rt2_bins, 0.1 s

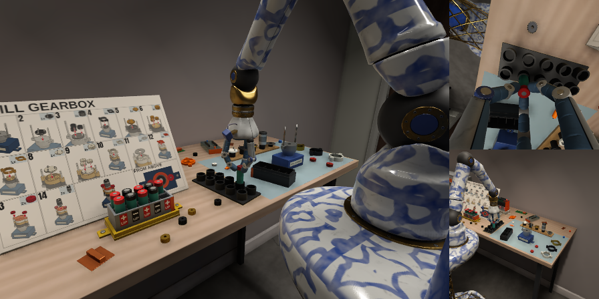R 436 57 75, 0 0 -100, 100 1 0, 15, tips 0 -16 145, 14 8 145, -13 7 145. Base. Camera -84 436 332, 81 -50 -30, -52 -85 2

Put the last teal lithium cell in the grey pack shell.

0 128 128 131 128 128 128 254 128 128 128 128 128 128 128 128 128 128 128 128
